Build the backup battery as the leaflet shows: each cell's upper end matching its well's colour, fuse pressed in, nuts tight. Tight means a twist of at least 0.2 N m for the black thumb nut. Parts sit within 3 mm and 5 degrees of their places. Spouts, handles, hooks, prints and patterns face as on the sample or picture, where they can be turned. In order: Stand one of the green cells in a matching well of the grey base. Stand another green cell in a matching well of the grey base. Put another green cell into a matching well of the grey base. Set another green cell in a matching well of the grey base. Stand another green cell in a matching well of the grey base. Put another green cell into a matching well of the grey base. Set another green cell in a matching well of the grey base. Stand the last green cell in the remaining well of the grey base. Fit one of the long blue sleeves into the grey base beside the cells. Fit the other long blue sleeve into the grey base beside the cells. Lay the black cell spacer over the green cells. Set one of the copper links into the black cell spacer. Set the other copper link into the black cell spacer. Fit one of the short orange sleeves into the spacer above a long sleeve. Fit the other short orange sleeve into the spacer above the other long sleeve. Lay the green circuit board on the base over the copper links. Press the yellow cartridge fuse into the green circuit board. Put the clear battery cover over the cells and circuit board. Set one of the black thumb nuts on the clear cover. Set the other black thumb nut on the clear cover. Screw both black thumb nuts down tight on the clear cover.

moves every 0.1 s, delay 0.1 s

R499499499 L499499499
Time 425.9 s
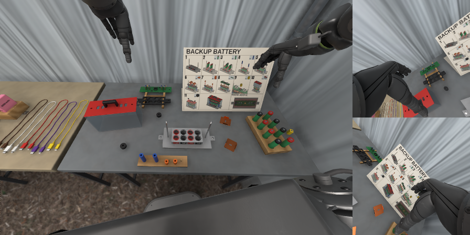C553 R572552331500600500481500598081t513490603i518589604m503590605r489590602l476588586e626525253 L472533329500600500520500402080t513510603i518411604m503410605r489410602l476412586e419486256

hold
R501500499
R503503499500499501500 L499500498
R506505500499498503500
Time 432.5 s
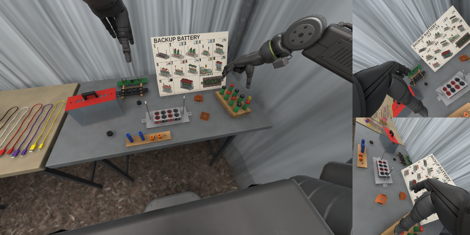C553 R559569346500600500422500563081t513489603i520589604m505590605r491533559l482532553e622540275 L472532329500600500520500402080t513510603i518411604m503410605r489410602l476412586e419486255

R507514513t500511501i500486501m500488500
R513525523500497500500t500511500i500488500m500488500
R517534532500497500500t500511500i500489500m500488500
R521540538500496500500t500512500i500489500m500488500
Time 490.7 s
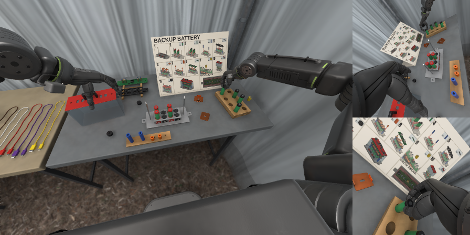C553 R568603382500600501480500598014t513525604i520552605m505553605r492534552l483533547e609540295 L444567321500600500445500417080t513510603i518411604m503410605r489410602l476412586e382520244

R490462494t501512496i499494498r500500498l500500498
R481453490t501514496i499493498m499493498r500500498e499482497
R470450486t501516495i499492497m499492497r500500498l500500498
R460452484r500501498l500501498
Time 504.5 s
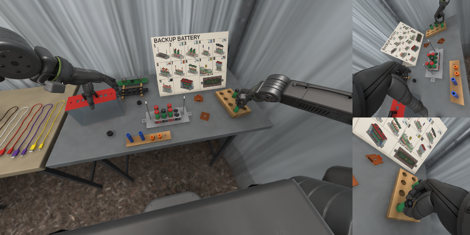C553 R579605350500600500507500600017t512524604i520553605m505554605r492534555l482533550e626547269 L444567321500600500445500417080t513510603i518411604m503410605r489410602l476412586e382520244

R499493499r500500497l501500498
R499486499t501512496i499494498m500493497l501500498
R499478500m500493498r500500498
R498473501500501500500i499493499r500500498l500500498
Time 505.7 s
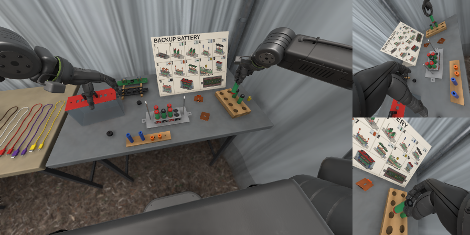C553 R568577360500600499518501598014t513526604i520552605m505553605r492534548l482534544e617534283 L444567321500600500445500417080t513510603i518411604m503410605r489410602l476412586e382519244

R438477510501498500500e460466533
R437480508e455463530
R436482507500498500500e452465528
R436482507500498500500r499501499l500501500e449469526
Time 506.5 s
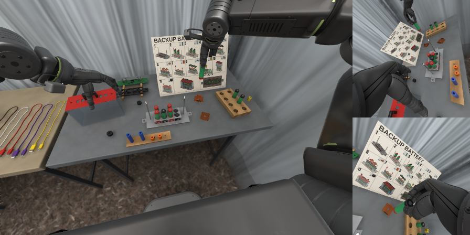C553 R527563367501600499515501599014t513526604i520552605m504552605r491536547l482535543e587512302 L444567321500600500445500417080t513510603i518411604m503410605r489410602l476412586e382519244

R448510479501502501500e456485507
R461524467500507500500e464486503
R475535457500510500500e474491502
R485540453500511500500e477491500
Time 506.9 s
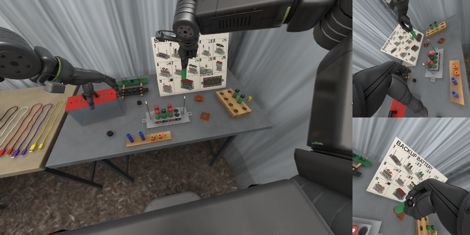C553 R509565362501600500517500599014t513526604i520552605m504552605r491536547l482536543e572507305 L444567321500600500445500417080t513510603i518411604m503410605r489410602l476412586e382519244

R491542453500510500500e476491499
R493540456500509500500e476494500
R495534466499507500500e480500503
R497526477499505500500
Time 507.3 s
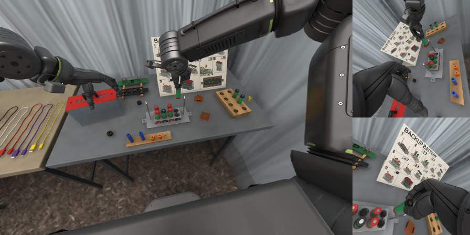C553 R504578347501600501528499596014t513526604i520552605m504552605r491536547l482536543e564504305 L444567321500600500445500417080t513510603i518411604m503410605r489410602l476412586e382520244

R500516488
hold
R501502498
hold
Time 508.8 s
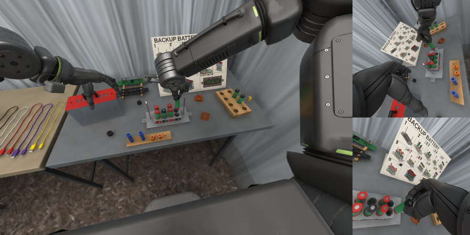C553 R503586342501600500533500595014t513526604i520552605m504552605r491536547l482536543e561505306 L444567321500600500445500417080t513510603i518411604m503410605r489410602l476412586e382519244

hold
R501503500502500501500
R501507500503500502500
R501515500
R501522500
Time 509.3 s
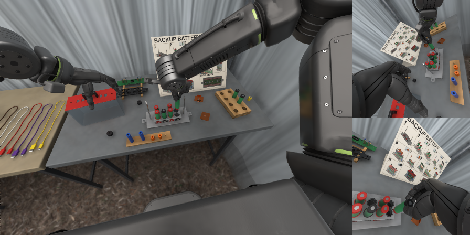C553 R503587342500600502533499595014t513526604i520552605m504552605r491536547l482536543e561505306 L444567321500600500445500417080t513510603i518411604m503410605r489410602l476412586e382520244

R501527499
R501528499i498492497
R501522499e491511507
R501515499
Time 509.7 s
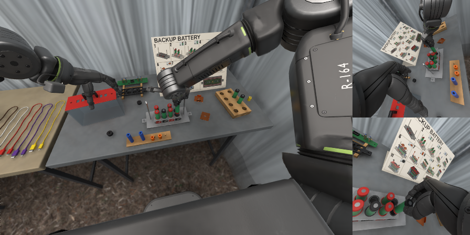C553 R503596342499600502533498595013t513526604i520551605m504552605r491536547l482536543e559509309 L444567321500600500445500417080t513510603i518411604m503410605r489410602l476412586e382519244

R501510499
R501509499
R501511499
R501513499
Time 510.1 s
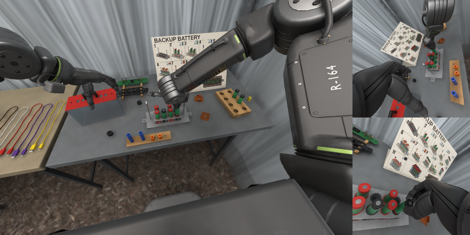C553 R503600342499600502533498595014t513526604i520551605m504552605r491536547l482536543e557512310 L444567321500600500445500417080t513510603i518411604m503410605r489410602l476412586e382519244

R501512499
R501510499
R501507499
hold
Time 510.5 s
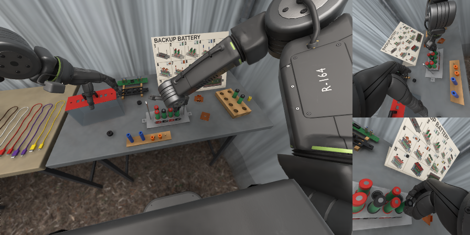C553 R503604342499600502533498595014t513526604i520551605m504552605r491536547l482536543e556514312 L444567321500600500445500417080t513510603i518411604m503410605r489410602l476412586e382520244

hold
hold
Rt500515495m501492497
hold
hold
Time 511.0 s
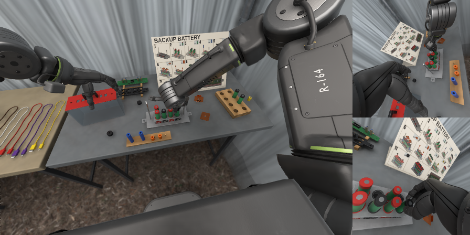C553 R503605342499600502533498595014t513526604i520551605m505552605r491536547l482536543e556515312 L444567321500600500445500417080t513510603i518411604m503410605r489410602l476412586e382520244

Rt500508498i499496499m499496499 L493499497
Rt501500500i500501500m499500500 L483499495
Rt501499500m499501500 L469500492
Rt501499500i500502500m500501500 L459500491
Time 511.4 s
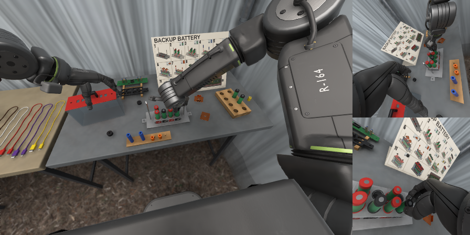C553 R503605342499600502533498595015t512525604i520552605m505553606r491536547l482536543e556515312 L442567320500600500445500417080t513510603i518411604m503410605r489410602l476412586e381521243

Rt500498500i500502500m500502500 L460500491
R501497500t500498500i500503500m500503500 L468499493
R501490500t500495500i500505500m500505500r500500502l500498502 L482499495
R501480499t500497500r500499503l500499502
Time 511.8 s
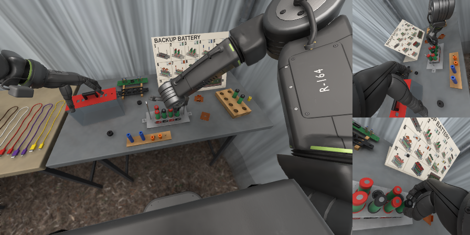C553 R504605342499600502533498595020t513523604i520555605m505555606r491536547l482536543e556515312 L429567318501600500445501417080t513510603i518411604m503410605r489410602l476412586e377528235

R501464499i500503500r500498506l501498504e508479488
R502450499t500499500l501499502e513472483
R511442503r500500503l500500501e523471480
R522444507r500500502l500500501e533476479
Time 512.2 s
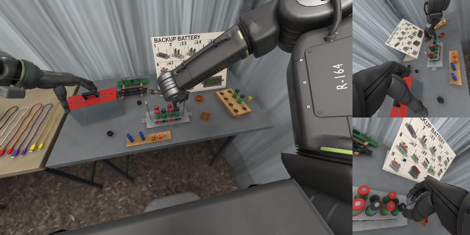C553 R503594342499600502533498595027t513520604i520559605m505559606r491534552l482533547e559509309 L427567317500600500445500417080t513510603i518411604m503410605r489410602l476412586e377529233

R538459515e543486482
R552477520r500500502e550497484
R562491524l500500501e553506486
R565497525l500500501e552511485 L501500500
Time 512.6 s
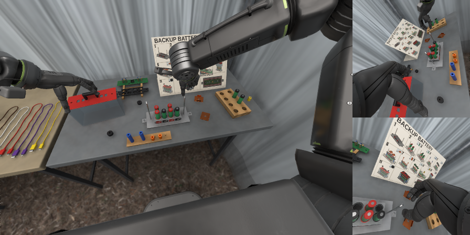C553 R514580347499600502533498595028t513519604i520559605m505559606r491534554l482533548e572503302 L427567317500600500445500417080t513510603i518411604m503410605r489410602l476412586e377529234

R565499525l500500501e554520486
R565499525l501500501e554529486
R566500525500500499500l501500501e554537486
R567500526e548537485
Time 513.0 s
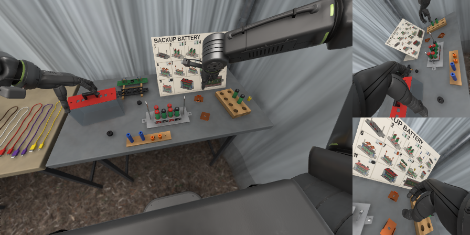C553 R535579355499600502532499595028t513519604i520559605m505559606r491534555l482533549e591509297 L427567317500600500445500417080t513510603i518411604m503410605r489410602l476412586e377529233

R566500526l500500501e542537484
R566500525e536536484
R565500525e530534485
R565501525e524531487
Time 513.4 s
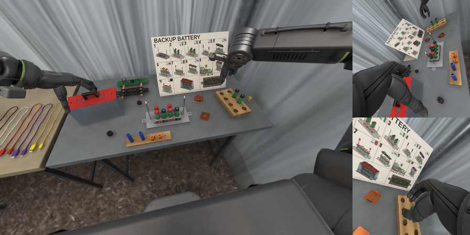C553 R556579365499600501532499595028t513519604i520559605m505559606r491534555l482533550e606521292 L426567317500600500445500417080t513510603i518411604m503410605r489410602l476412586e376529233

R564507524500501499500e518528490
R559516522e514526492
R543533516e509526497
R526546510 L500499499
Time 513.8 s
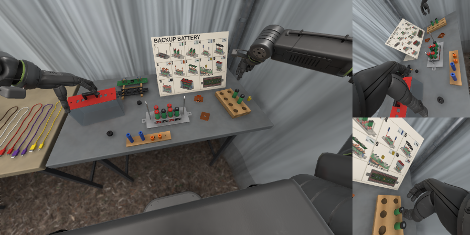C553 R578581373499600500533500595028t513519604i520559605m505559606r491534555l482533550e613531288 L426567317500600500445500417080t513510603i518411604m503410605r489410602l476412586e376529233

R511546504
R503536501
R500521499500500500500
hold
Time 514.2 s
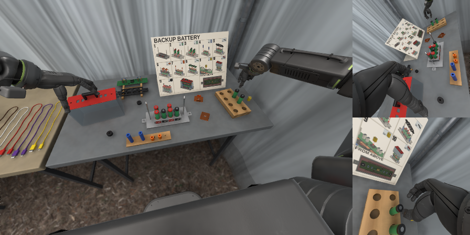C553 R584595376500600500533500594028t513519604i520559605m505559606r491534555l482533550e614538288 L426567317500600500445500417080t513510603i518411604m503410605r489410602l476412586e376529233

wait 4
R500499499
hold
hold
R500504498
R500510498500499500500
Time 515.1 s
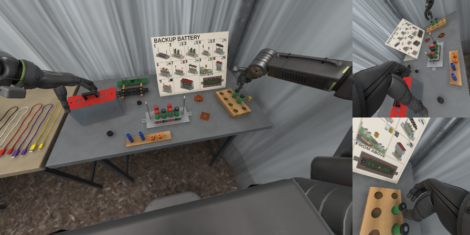C553 R584598376500600500533500594028t513519604i520559605m505559606r491534555l482533550e614538289 L427567317500600500445500417080t513510603i518411604m503410605r489410602l476412586e376529233

R500514498
R500516498
R500515498
R500512499
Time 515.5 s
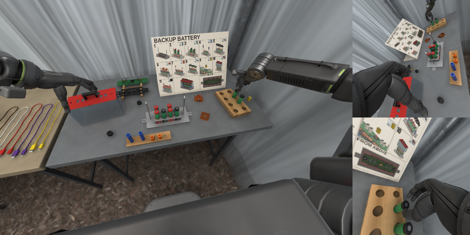C553 R584602376500600500532500595028t513519604i520559605m505559606r491534555l482533550e614540289 L427567317500600500445500417080t513510603i518411604m503410605r489410602l476412586e376529233

R500508499
hold
hold
hold
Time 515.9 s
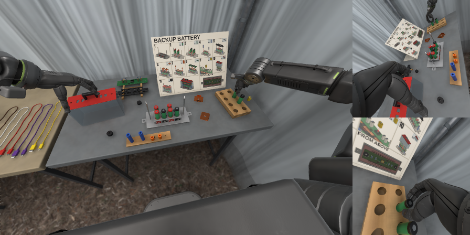C553 R584605375500600500532500595028t513519604i520559605m505559606r491534555l482533550e614541289 L427567317500600500445500417080t513510603i518411604m503410605r489410602l476412586e376529233

hold
hold
hold
R499499499
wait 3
Rt500502500i500498500m501497499
Rt500504500i500496500m501494499
Ri500496500m500495500
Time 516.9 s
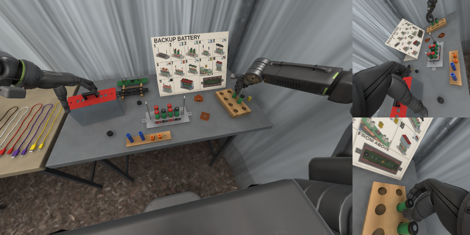C553 R584605375500600500532500595027t513519604i520559605m505559605r491534555l482533550e614541290 L427567317500600500445500417080t513510603i518411604m503410605r489410602l476412586e376529233

Rt500504500i500495500m500496500
Rt500503500
Rt500501500i500499500m500499500
Rt500504499i499499499m500497499
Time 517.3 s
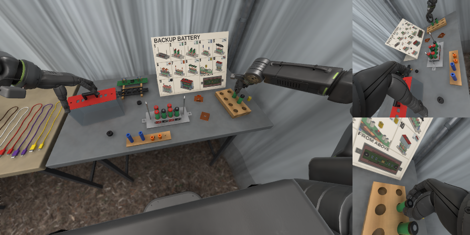C553 R584605375500600500532500595018t513524604i520553605m505554605r491534555l482533550e614541290 L427567317500600500445500417080t513510603i518411604m503410605r489410602l476412586e376529233

Rt501510497i499496499m500494498r500500497l501500498
R500498499t501513496i499494498m500493497
R500492499
R500485499t500514496i499493498m499492497r500500498l501500498
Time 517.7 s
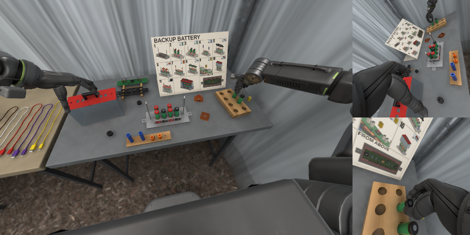C553 R584605375500600500532500595015t513525604i520553605m506553605r491534553l482533548e614541290 L427567317500600500445500417080t513510603i518411604m503410605r489410602l476412586e376529233

R499478498r500500498
R497472498r500500498l500500498
R490463496500501500500t501515495i499493498m500491497r500500498l500500498
R482455494m500491496r500500498
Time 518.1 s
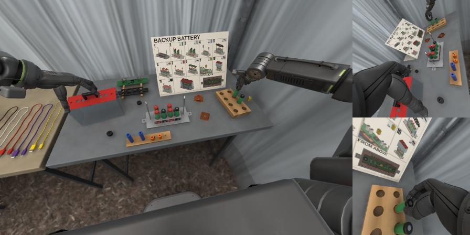C553 R584600375500600500532500595014t513526604i520552605m505552605r492534551l483533546e614539288 L427567317500600500445500417080t513510603i518411604m503410605r489410602l476412586e376529233

R475447492500502500500r500501498l500500498
R470444491r500501498l500501498e491477505
R463447492500502499500
R455455493
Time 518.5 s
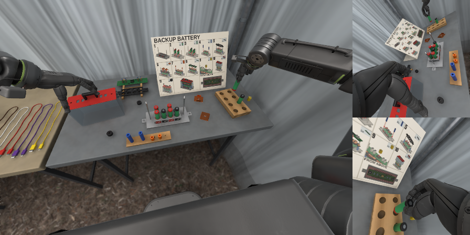C553 R577584373500600500534500594014t513526604i520552605m505552605r492534549l482534544e613535289 L427567317500600500445500417080t513510603i518411604m503410605r489410602l476412586e376529233

R445470496499502500500r500501499l500501499e470471522
R438483498499502500500e462470526
R434492498500502500500e456467526
R434497496500502500500e453471525
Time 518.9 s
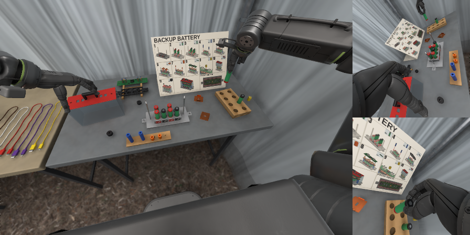C553 R560572372500600500536500593014t513526604i520552605m505552605r492535547l482535543e605525295 L427567317500600500445500417080t513510603i518411604m503410605r489410602l476412586e376529234

R434499492500502500500e450469521
R435499488500502500500e449473519
R435499484500502501500e447472514
R436499480500502501500e446475511
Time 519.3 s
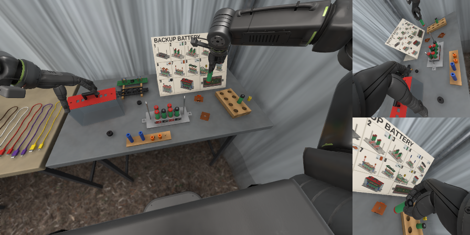C553 R538571370501600500538500592014t513526604i520552605m505552605r492535547l482535542e589515302 L427567317500600500445500417080t513510603i518411604m503410605r489410602l476412586e377529233

R438499476500502501500e444474506
R439499472500502500500e445477503
R441499468500502500500e444476497
R443500465500502500500e445480495
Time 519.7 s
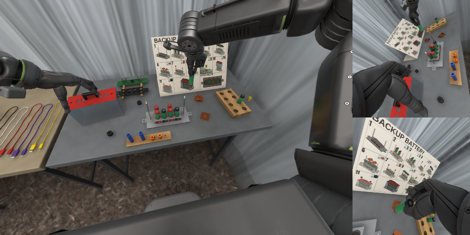C553 R516571363500600500540500591014t513526604i520552605m505552605r492535547l482535542e571506305 L427567317500600500445500417080t513510603i518411604m503410605r489410602l476412586e377529233

R446504464500502500500e446484493
R448510464500502501500e449493496
R454523470499502501500e452504501
R462533477
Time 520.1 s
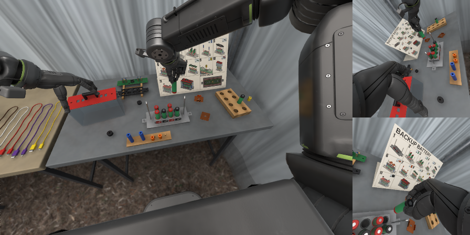C553 R498573352501600500543499590014t513526604i520552605m505552605r492535547l482535542e553500303 L427567317500600500445500417080t513510603i518411604m503410605r489410602l476412586e377529233

R474535486499501500500
R485529493500501500500
R494518496
Rt499510497i499496499m500494498r500501499
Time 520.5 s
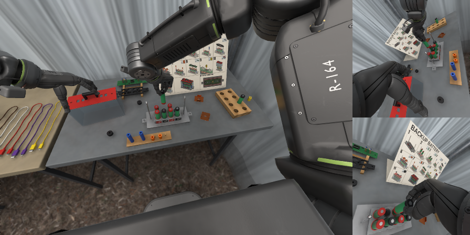C553 R487583346501600500544500590014t513526604i520552605m505552605r492535547l482535542e541504305 L427567317500600500445500417080t513510603i518411604m503410605r489410602l476412586e377529233

hold
hold
Rm500493497
hold
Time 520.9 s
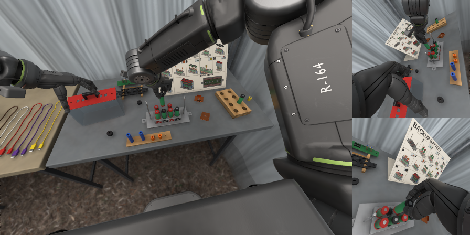C553 R486586345501600500545500590014t513526604i520552605m505553606r492536547l482535542e540505305 L427567317500600500445500417080t513510603i518411604m503410605r489410602l476412586e377529233

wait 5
R502499500
hold
hold
hold
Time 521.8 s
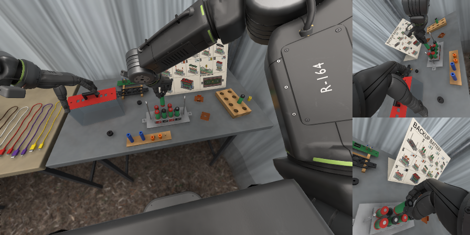C553 R486586346501600500545500590014t513525604i520552605m505553605r492536547l482535542e540505305 L427567317500600500445500417080t513510603i518411604m503410605r489410602l476412586e377529233

R501502500501500500500
R501506501502500501500
R501515500
R501522500
